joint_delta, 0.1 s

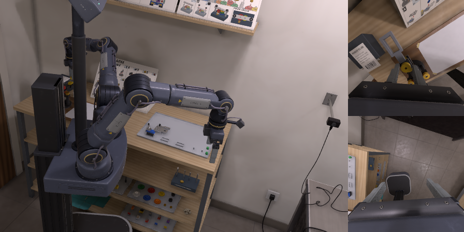R joints -16 31 -7 71 -16 82 13, 528 -188 360, 0 0 -100, 0 -100 0, 110. L joints 104 47 -49 54 49 78 -112, -245 688 182, 0 0 -100, 53 -85 0, 34. Torso joints 585. Base. Camera 272 -1218 1136, 7 85 -52, 99 -1 13

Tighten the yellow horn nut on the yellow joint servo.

L501500500497500503502505 B500500500
